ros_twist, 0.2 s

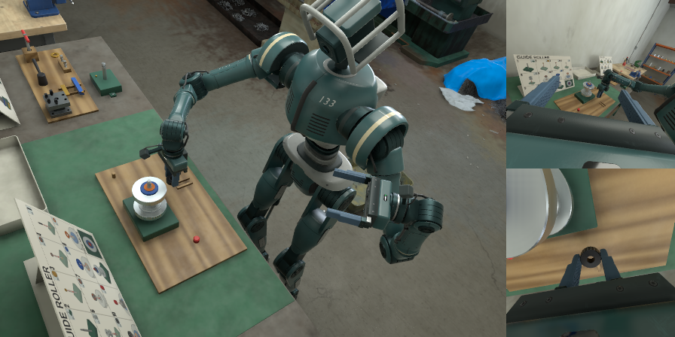R 481 -165 86, 1 0 -100, -3 -100 0, 35. L 327 307 423, 62 -78 -7, -78 -62 6, 110. Base. Camera 918 606 1095, -50 -48 -72, -79 59 15

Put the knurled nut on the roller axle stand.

right_twist: {linear: {x: -0.021, y: 0.003, z: 0.150}, angular: {x: -0.01, y: 0.02, z: 0.59}}
right_gripper: {position: 0.000}
left_twist: {linear: {x: 0.000, y: 0.000, z: 0.000}, angular: {x: 0.00, y: 0.00, z: 0.00}}
left_gripper: {position: 0.110}
cmd_vel: {linear: {x: 0.000, y: 0.000}, angular: {z: 0.00}}
